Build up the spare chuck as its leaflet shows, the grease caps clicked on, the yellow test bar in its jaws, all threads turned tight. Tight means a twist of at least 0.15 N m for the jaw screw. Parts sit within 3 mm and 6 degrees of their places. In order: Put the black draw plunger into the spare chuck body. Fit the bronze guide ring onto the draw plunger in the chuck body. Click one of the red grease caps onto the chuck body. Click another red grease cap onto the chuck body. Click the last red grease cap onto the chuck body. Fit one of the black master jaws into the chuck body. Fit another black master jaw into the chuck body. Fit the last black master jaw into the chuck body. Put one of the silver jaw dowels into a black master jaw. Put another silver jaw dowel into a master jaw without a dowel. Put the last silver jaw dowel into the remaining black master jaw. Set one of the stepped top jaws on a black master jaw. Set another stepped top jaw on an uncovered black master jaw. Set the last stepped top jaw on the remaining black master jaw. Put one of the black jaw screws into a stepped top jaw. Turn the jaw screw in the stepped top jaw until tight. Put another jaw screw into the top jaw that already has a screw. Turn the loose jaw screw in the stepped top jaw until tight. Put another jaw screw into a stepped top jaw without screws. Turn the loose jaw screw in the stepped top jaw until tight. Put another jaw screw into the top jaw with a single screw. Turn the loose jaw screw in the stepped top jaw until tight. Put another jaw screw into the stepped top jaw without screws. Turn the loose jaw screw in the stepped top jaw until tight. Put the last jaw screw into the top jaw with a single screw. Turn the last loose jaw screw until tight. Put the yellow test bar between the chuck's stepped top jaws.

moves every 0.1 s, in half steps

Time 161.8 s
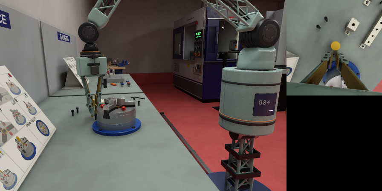C513 R444565466500600500588500548011e519391483

R500470500
R500440500
R500418500
R509404495
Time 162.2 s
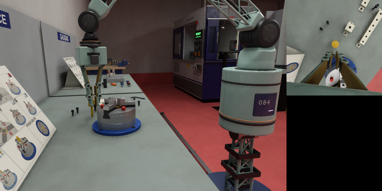C513 R444552466499600500588501548011e524384484

R519404490
R539414479501498498500
R555428470501496496500
R567450462501496496500
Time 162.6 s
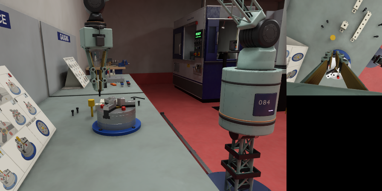C513 R453535461499600500587501550011e535370484

R570472459501496496500
R556496466
R539510479
R516518491
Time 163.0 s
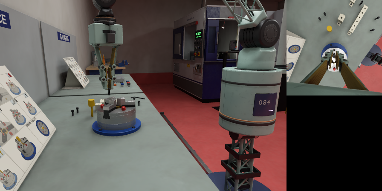C513 R464534455499600501586500551011e543364479

R505518498
R500512500
hold
hold
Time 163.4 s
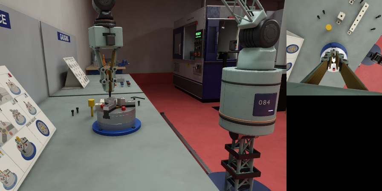C513 R464536455500600500586499551011e541366479

hold
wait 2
R501506498
R501510498
R501512498
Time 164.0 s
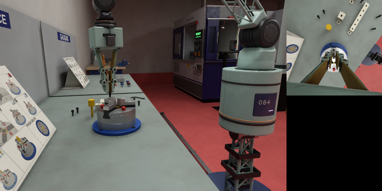C513 R464537455500600500586500551011e541366479

R500510500
R500508500
R500508500
hold
